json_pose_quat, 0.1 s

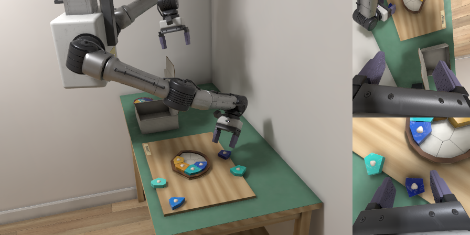R 553 -183 83, -34 -52 -78, -83 56 0, 68. L 369 10 456, 13 -24 -96, -96 20 -18, 94. Base. Camera 437 -1509 877, -5 89 -45, 100 3 -5
{"right": {"position": [0.553, -0.183, 0.083], "rotation": [0.289, 0.445, -0.833, 0.157], "gripper": 0.068}, "left": {"position": [0.369, 0.010, 0.456], "rotation": [0.025, 0.618, -0.774, 0.137], "gripper": 0.094}, "base": [0.000, 0.000, 0.000]}

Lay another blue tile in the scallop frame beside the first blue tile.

{"right": {"position": [0.552, -0.186, 0.070], "rotation": [0.288, 0.448, -0.831, 0.158], "gripper": 0.061}, "left": {"position": [0.369, 0.010, 0.455]}}
